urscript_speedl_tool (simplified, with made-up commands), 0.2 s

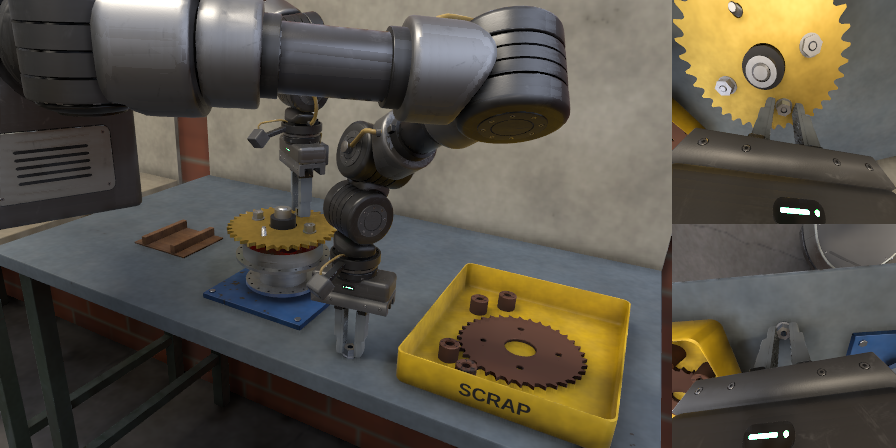R 35 455 682, -1 100 0, -94 -1 35, 16. L -53 328 923, 0 100 0, -39 0 92, 26. Base. Camera 471, 1 36 93, 100 -3 0

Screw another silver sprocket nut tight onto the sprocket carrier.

right: speedl(in_tool([0.000, 0.000, 0.000, 0.00, 0.00, 0.00]), a=5)
right: rq_move(255)
left: speedl(in_tool([-0.002, 0.001, 0.002, 0.01, -0.01, -2.17]), a=5)
left: rq_move(195)
set_base([0.000, 0.000, 0.00])
